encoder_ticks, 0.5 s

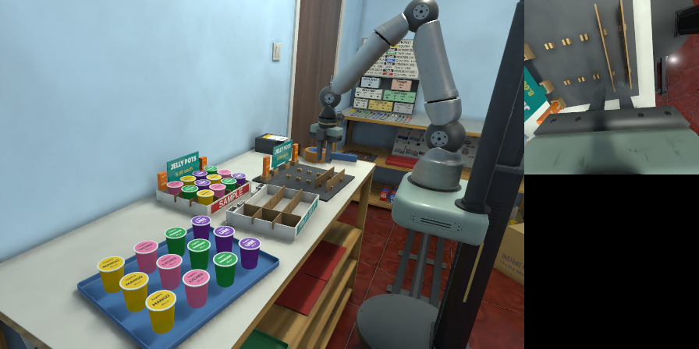R joints 15 16 22 128 -10 37 -65, 419 33 883, 0 0 -100, -98 19 0, 22. Torso joints 468. Base. Camera 57 1209 1262, 44 -83 -35, -88 -48 4
2214,2235,2294,3509,1937,2464,1310,22,468,0,0,2048

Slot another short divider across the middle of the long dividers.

2286,2264,2276,3525,1909,2424,1172,22,468,0,0,2048
